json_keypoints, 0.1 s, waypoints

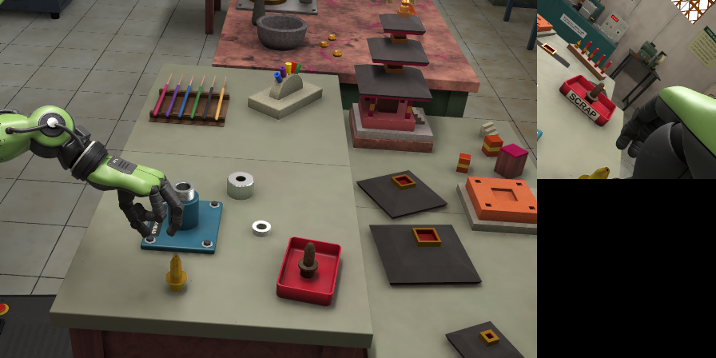R 436 -371 117, 30 -16 -94, 93 -16 32, 31, tips 15 24 124, 24 70 126, 6 70 126, -10 40 66. Base. Camera 518 -1207 749, 9 84 -54, 100 -7 6
{"arm": {"points": [400.1, -351.8, 230.4, 412.1, -367.4, 109.3, 459.3, -375.6, 125.7], "thumb": [14.9, 24.0, 124.1], "index": [23.8, 69.5, 125.6], "middle": [6.4, 69.7, 125.8], "ring": [-9.9, 40.1, 66.3]}, "base": [0.0, 0.0, 0.000]}

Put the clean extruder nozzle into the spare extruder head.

{"arm": {"points": [416.9, -359.1, 227.6, 423.6, -366.2, 105.4, 468.5, -385.4, 119.5], "thumb": [15.0, 24.1, 124.1], "index": [23.7, 69.9, 125.5], "ring": [-9.9, 41.1, 64.5]}, "base": [0.2, 0.0, 0.000]}
